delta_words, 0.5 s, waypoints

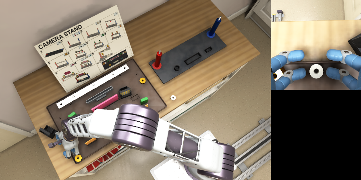R -330 1078 100, -37 90 -24, -54 0 84, 37, tips 19 -27 131, 18 26 130, -18 26 130, -18 -26 131. Camera 1097, 0 94 34, 100 0 0

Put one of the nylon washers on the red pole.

R down 8 tipaway 0 close 7t500505500i500495500m500495500r500505500
